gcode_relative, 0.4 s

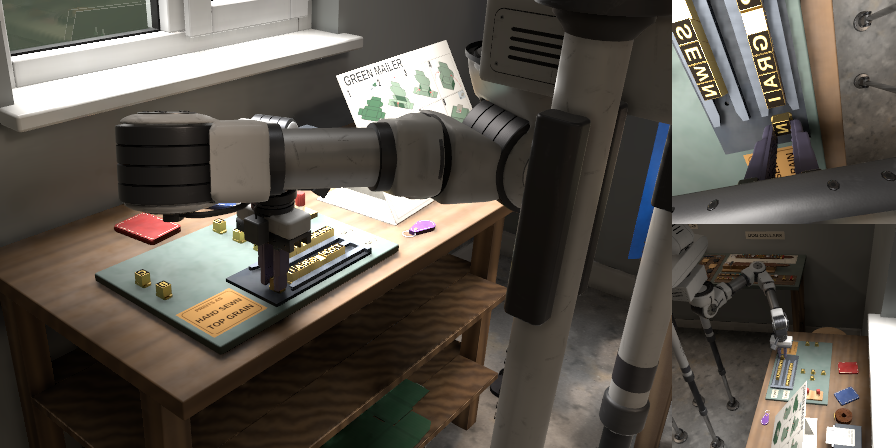R 608 13 46, 0 0 -100, -100 -4 0, 17. Base. Camera -117 678 618, 60 -67 -44, -73 -68 3

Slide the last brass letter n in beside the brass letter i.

G91 G1 X0.3 Y-16.4 Z0.3 A0.0 B0.0 C0.0 S0.0
